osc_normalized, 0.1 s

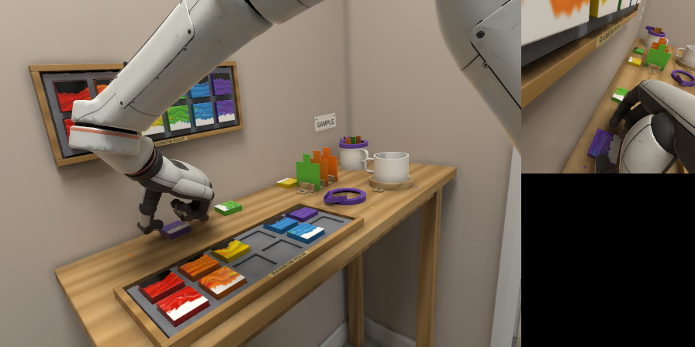R 691 235 23, 39 13 -91, 31 -95 0, 31, tips 22 30 158, 23 103 160, 9 61 105, -14 57 93, -30 55 85. Base. Camera 44 326 280, 87 -42 -26, -45 -89 -10

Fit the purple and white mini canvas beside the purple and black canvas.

[0.000, 0.002, -0.020, 0.000, 0.000, 0.000, 0.55, 0.000, 0.000, 0.000, 0.000, 0.000, 0.000, 0.000, 0.000, 0.000, 0.000, 0.000, 0.000, 0.000, 0.000, 0.000, 0.000, 0.000, 0.000]
